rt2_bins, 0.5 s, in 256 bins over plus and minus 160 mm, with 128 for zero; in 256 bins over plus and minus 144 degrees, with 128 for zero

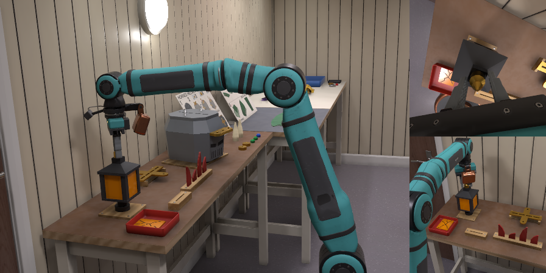R 742 251 209, 0 0 -100, 74 -67 0, 40. Camera -378 1415 641, 54 -81 -24, -84 -54 -4

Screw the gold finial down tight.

0 128 129 128 128 128 158 162
